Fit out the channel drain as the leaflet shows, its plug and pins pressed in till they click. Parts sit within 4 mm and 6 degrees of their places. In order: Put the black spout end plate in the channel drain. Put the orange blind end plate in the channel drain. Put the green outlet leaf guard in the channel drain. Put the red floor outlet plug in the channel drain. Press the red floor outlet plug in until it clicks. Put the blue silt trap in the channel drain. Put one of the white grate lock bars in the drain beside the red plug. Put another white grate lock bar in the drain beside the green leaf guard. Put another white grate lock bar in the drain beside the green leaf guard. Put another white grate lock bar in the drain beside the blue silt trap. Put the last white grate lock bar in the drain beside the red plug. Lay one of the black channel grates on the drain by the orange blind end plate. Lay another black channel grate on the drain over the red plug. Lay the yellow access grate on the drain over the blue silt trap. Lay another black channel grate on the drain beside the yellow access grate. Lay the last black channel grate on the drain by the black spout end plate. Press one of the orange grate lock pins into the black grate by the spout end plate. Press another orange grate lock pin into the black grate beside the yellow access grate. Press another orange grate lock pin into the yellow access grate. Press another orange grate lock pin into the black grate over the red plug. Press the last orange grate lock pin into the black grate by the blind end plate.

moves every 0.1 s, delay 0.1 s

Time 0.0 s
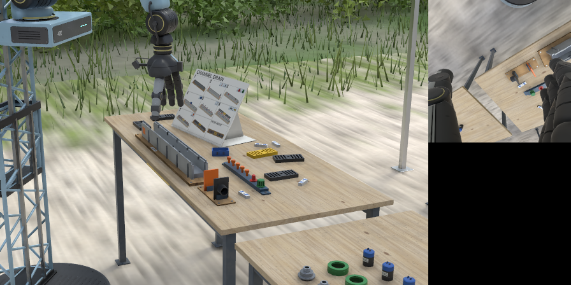C517 R456647809499600500524500597152t500408676i530590678m500590678r470590678e413472827

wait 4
R500499500e497501502
Re495502502
Re494503503
Re494502503
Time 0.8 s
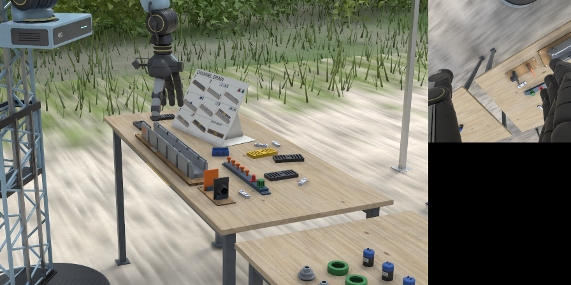C517 R456647809499600500524500597152t500408676i530590678m500590678r470590678e412472828

Re494503503
Re493504503
Re492504503
Re491504504
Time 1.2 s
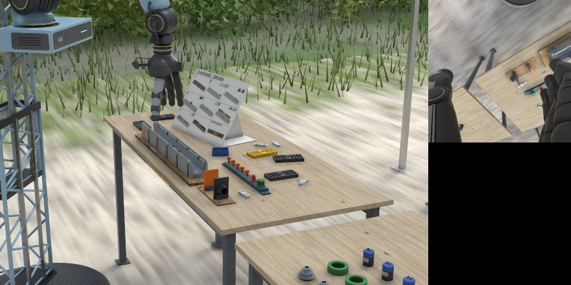C517 R456647808500600500524500597152t500408676i530590678m500590678r470590678e409474829

Re491505505
Re490506505
Re489506506
Re489507506
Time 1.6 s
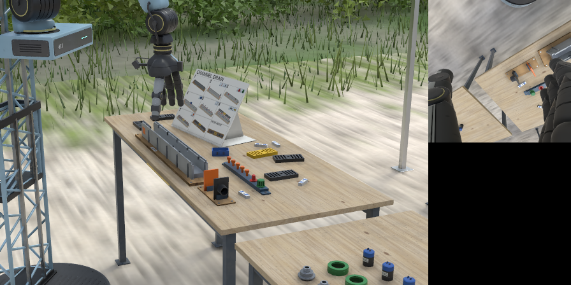C517 R456647809500600500524500597152t500408676i530590678m500590678r470590678e405476831

Re488508506
Re487508507
Re487509507
R500499500e486509508
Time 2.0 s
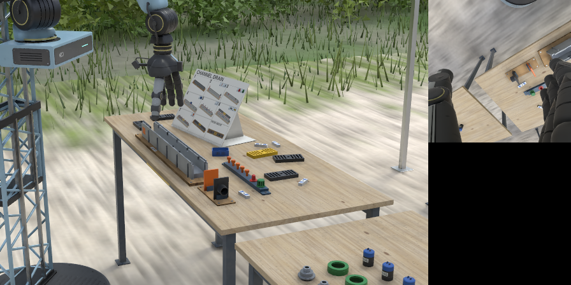C517 R456647808500600500524500597152t500408676i530590678m500590678r470590678e400480834

Re486510508
Re486511508
Re487512508
Re487512508
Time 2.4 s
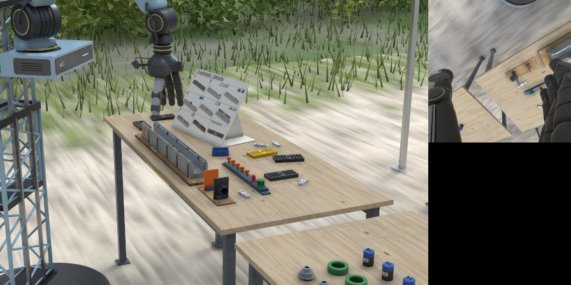C517 R456647809500600500524500597152t500408676i530590678m500590678r470590678e395483837

Re487512508
Re487512508
Re487513508
Re487513509
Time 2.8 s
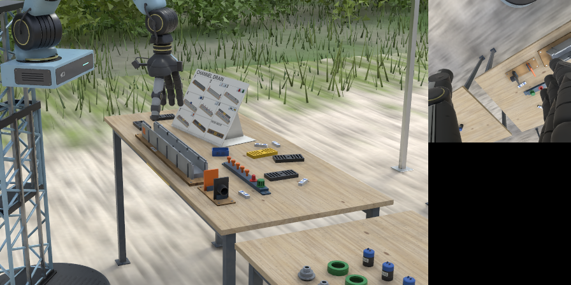C517 R456647809500600500524500597152t500408676i530590678m500590678r470590678e390487840

Re488514509
Re488514509
Re488515508
Re488515508
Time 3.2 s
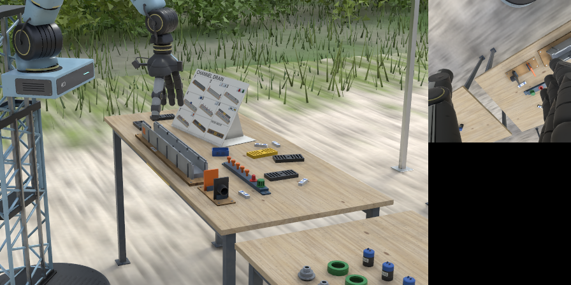C517 R456647809500600500524500597152t500408676i530590678m500590678r470590678e385493843

Re488515508
Re489515509
Re489516509
Re489516509
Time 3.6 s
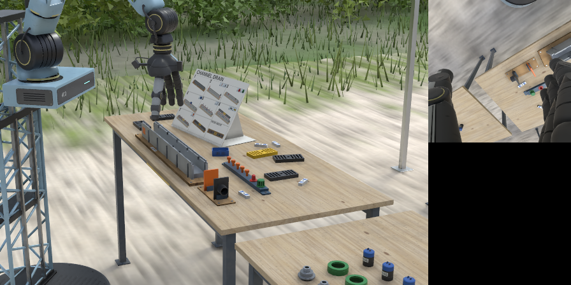C517 R456647809500600500524500597152t500408676i530590678m500590678r470590678e379500848

Re489517508
Re490517508
Re490517508
Re490517508
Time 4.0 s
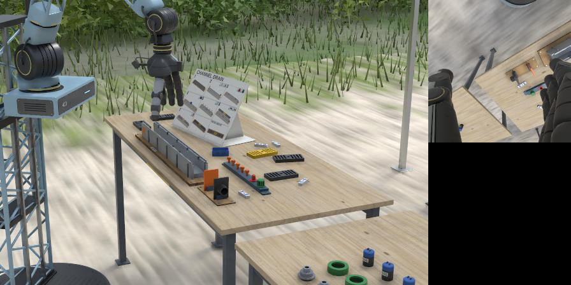C517 R456647809500600500524500597152t500408676i530590678m500590678r470590678e376505850

Re490518508
Re490518508
Re491518508
Re492518507
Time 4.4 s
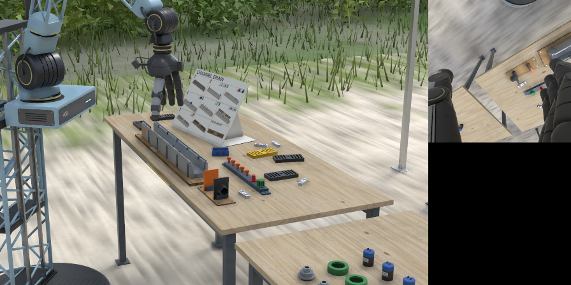C517 R456647809500600500524500597152t500408676i530590678m500590678r470590678e371514855

R500501500e492518507
Re492518506
Re493516505
Re494514505
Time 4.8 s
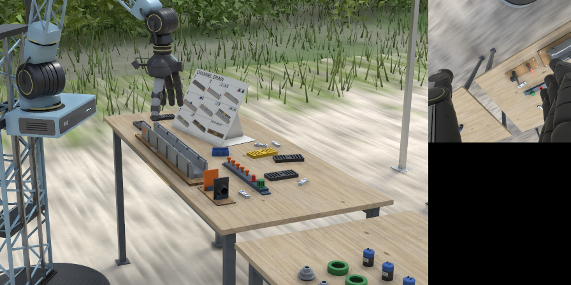C517 R456647809500600500524500597152t500408676i530590678m500590678r470590678e368520857

Re496512504
Re496511504
Re497510503
Re497509503
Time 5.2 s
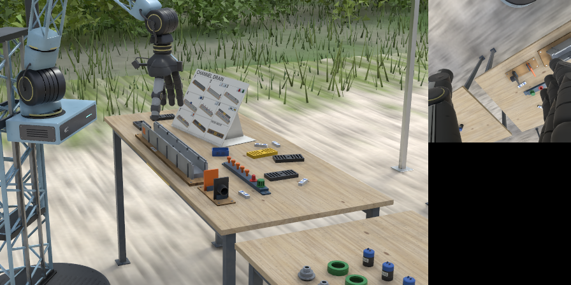C517 R456647809500600500524500597152t500408676i530590678m500590678r470590678e366525858

Re497508502
hold
Re498506501
hold
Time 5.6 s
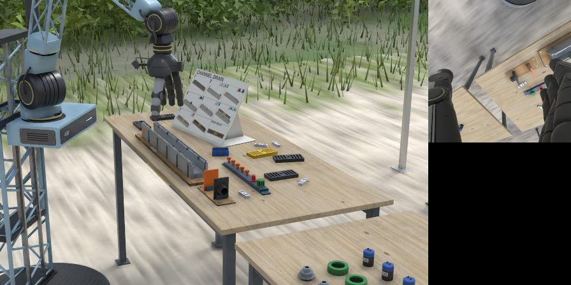C517 R456647809500600500524500597152t500408676i530590678m500590678r470590678e365528859

hold
R500500500
hold
hold
hold
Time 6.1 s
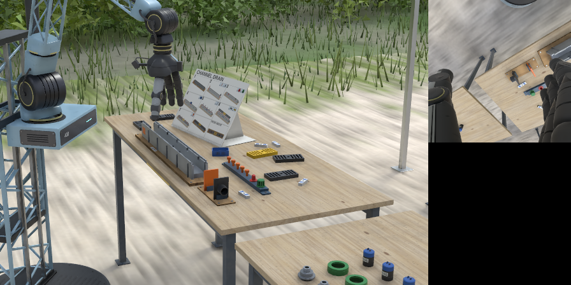C517 R456647809499600500524500597152t500408676i530590678m500590678r470590678e364529860

B502500503
B509500514
B517500528
R502501501 B521501536
B517500529
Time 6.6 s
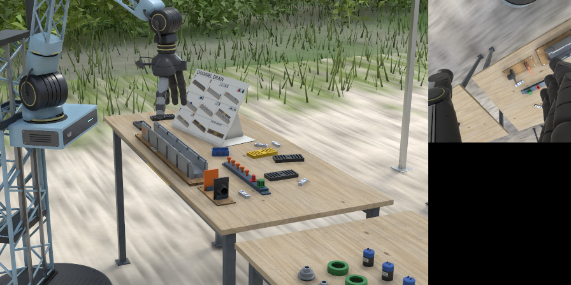C517 R464647814500600500519500598152t500408676i530590678m500590678r470590678e371529861

hold
R498499498
hold
R500500500
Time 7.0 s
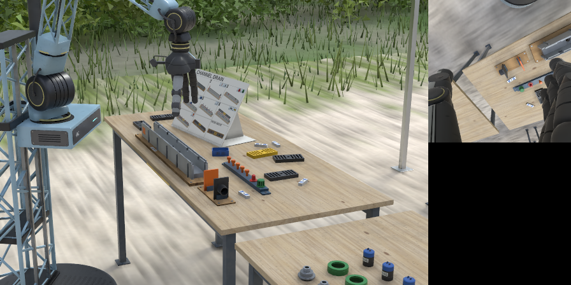C517 R469647819499600500515500599152t500408676i530590678m500590678r470590678e374529862

hold
hold
hold
Ri500504498r500504498
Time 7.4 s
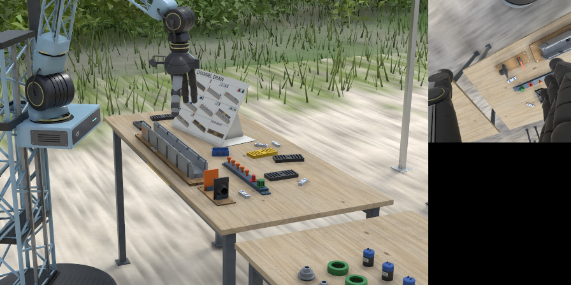C517 R469647819499600500515500599152t500408676i530590678m500590678r470590678e374529862

Ri500515493r500515493
Ri500524487r500524487
Ri500528483r500528483
Ri500521485r500521485
hold
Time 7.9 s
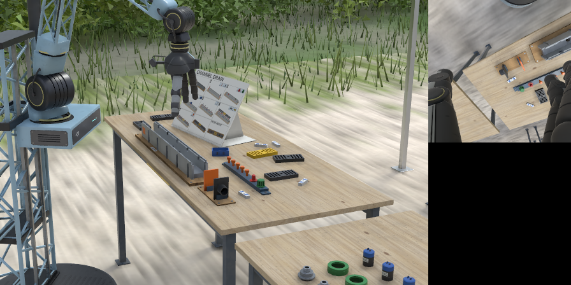C517 R469647819499600500515500599152t500407676i530612667m500590678r470612667e374529862

hold
Ri500502498r500502498
Rt500501500m500499500
R502499500500502500500t500504500m500496500
R504499500500505500500t500508500m500492500
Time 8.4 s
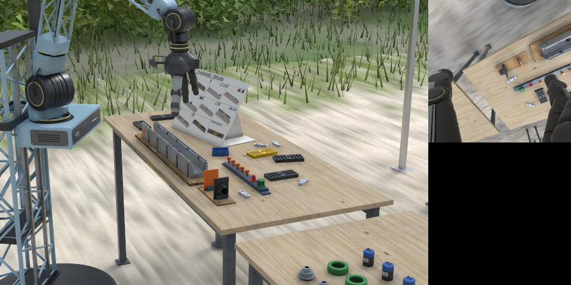C517 R469647819499600500515500599152t500408676i530624657m500590678r470624657e374529862

R507501501501509500500t500510500m500490500
R509504501501511500500t500511500m500490500
R511507501501514500500t500509499m500490499
R512510501501516499500t500507499m500490499
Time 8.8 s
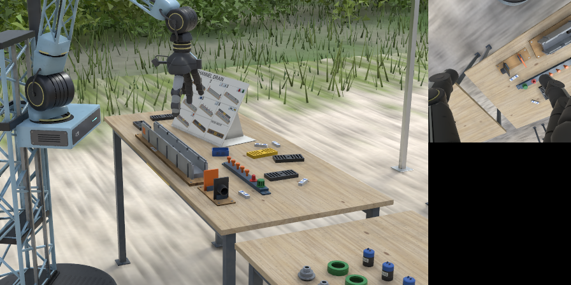C517 R472648819499600501528499596134t500420676i530624657m500577679r470624657e377530860

R513512502501518499500t500506499m500490499
R514512502501519499500t500506500m500489500
R514513502501520499500t500507500m500489500
R514513501501520499500t500508500m500488500
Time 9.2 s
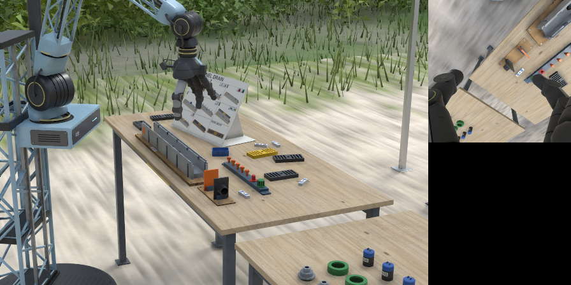C517 R477652820500600502548498587116t500426676i530624657m500566678r470624657e381531859

R514513502501520499500t500509500m500489500
R514513502501520499500t500509500m500489500
R513514502500520499500t500509500m500488500
R513514502500520499500t500509500m500488500
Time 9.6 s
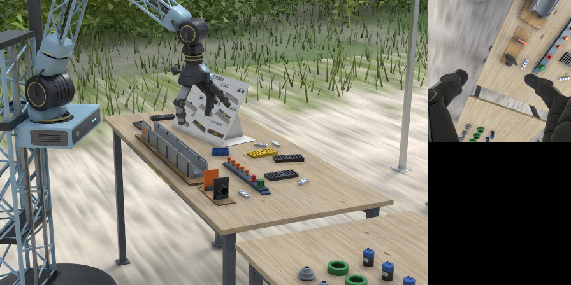C517 R483658820502600503574496567091t500436676i530624657m500551678r470624657e388534857

R513514502501520499500t500509500m500488500
R513514501501520498500t500509500m500488500
R512515501500520498500t500509500m500488500
R511515502500520499500t500510500m500488500
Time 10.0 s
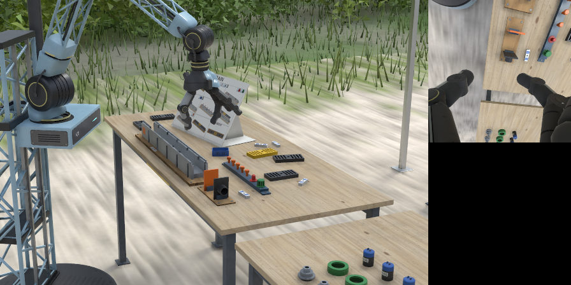C517 R488663821504600503588495547070t500444676i530624657m500538678r470624657e392536856

R511515502500520499500t500511500m500495500
R511516501500520498500t500512500m500496500
R511516501500520498500t500512500m500497500
R511516502500520498500t500512500
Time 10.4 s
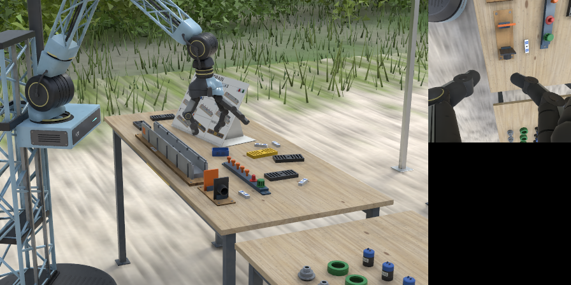C517 R492669822506600502598494520049t500456676i530624657m500529678r470624657e397538857

R510516502500520499500t500512500
R509517502500519499500t500507498i500499501m500489497r500499501
R508517501500520499500t500501500i500501500m500500501r500501500
R508518501500520498500t500502500m500501501
